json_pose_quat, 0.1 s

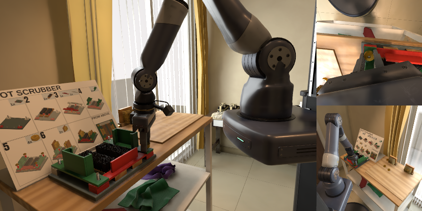R 443 -32 55, 5 -11 -99, 26 96 -9, 26. Base. Camera 417 587 314, -4 -98 -20, -100 5 -6
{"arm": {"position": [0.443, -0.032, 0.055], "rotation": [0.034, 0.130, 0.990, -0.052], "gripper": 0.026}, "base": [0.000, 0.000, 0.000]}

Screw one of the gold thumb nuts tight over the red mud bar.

{"arm": {"position": [0.442, -0.031, 0.053], "rotation": [0.047, 0.368, 0.928, -0.043], "gripper": 0.000}}
